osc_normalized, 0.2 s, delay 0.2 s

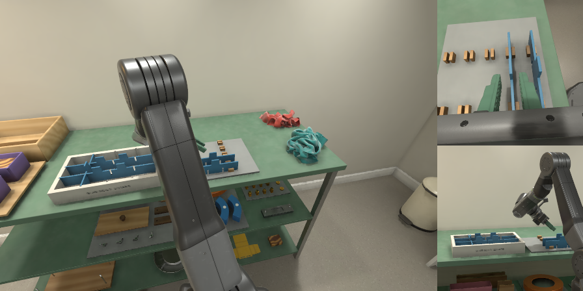R 585 104 113, 20 -71 -67, -96 -27 0, 24. Base. Camera -80 5 595, 82 4 -58, 5 -100 0

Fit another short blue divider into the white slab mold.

[0.015, -0.062, -0.061, 0.006, -0.006, -0.007, 0.56, 0.000, 0.000, 0.000]
